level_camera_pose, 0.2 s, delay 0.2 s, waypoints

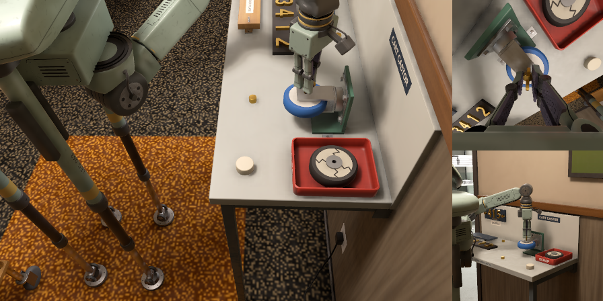R 134 563 612, 0 100 0, -71 0 -71, 15. Camera 1549, -6 79 61, 100 8 0
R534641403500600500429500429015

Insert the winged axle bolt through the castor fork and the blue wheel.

R534644403500600500430500429000
